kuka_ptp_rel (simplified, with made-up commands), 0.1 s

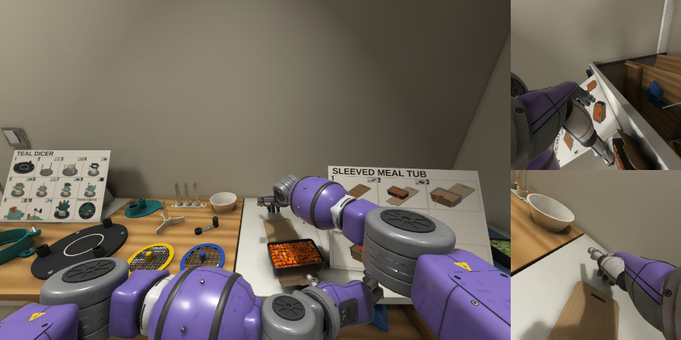R joints 114 9 -95 38 -110 47 -147, 760 -70 903, 6 0 -100, 99 10 6, 0, tips 65 96 80, 23 81 105, 5 84 111, -13 79 106. L joints 98 15 -93 119 4 -54 3, 459 -183 953, 87 -22 -45, 21 98 -6, 96, tips 15 12 123, 21 -106 124, 4 -106 125, -13 -107 122. Torso joints 397. Base. Camera 190 0 1318, 94 0 -34, 0 -100 0

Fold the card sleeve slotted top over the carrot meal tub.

R: PTP_REL {A1 -0.43, A2 -0.26, A3 -0.39, A4 0.39, A5 -0.74, A6 -0.33, A7 1.20}
L: PTP_REL {A1 -2.18, A2 -1.57, A3 -0.66, A4 -1.01, A5 -4.39, A6 -3.22, A7 0.55}
